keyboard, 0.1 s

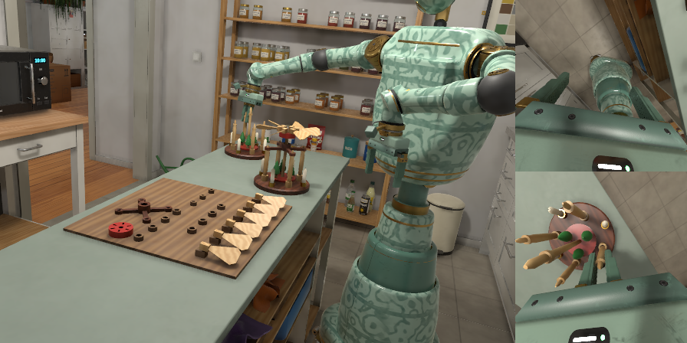R -19 366 1890, -15 98 -14, -70 0 72, 15. L 385 344 1143, 1 100 0, -40 0 92, 110. Base. Camera 504, 3 30 95, 100 -10 0

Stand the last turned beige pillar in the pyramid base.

R> f2 x3
